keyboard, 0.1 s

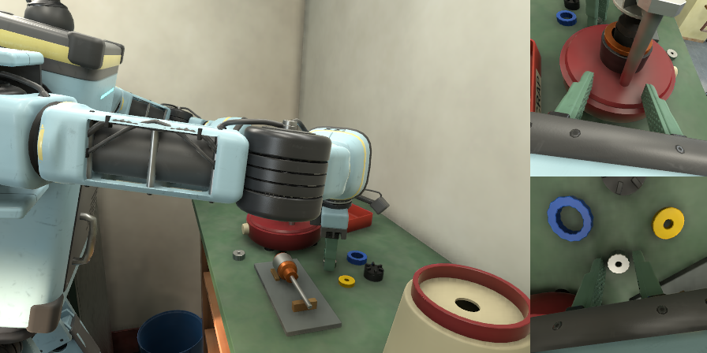R 143 384 675, 0 100 0, -15 0 -99, 34. L 46 333 873, 15 45 -88, -99 0 -17, 60. Base. Camera 399, 1 30 95, 100 -3 0

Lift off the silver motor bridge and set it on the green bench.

-
